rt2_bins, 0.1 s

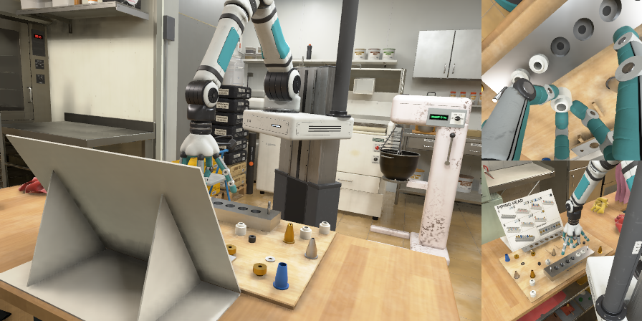R 481 227 103, 0 0 -100, 82 57 0, 23, tips 0 -20 146, 93 -30 143, 11 15 146, -11 16 147, -99 -32 141. Base. Camera 830 1071 361, -48 -85 -19, -87 48 6

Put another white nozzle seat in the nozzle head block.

0 113 128 125 128 128 128 242 128 128 128 127 128 129 128 128 128 128 128 128 128 128 128 128 128 128
